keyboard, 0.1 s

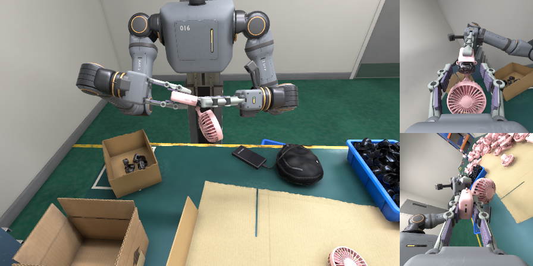R -60 282 499, 97 25 -6, -25 83 -51, 23. L -4 295 500, -98 -9 -17, -20 45 87, 63. Camera 660, -3 62 78, 100 5 0

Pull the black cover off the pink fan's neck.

R> x9 L> x35
